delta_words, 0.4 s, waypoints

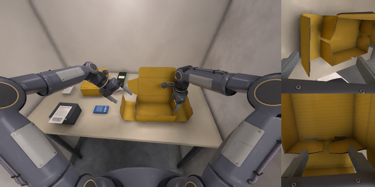R 208 546 440, 0 100 1, -1 -1 100, 77. L -104 487 440, 62 79 -1, 79 -62 -2, 110. Base. Head 0 46. Camera 629, 0 72 69, 100 0 0

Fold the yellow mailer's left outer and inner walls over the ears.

R down 12 near 4 tipaway 0 open 1 L right 21 down 80 tipaway 0 B500500500
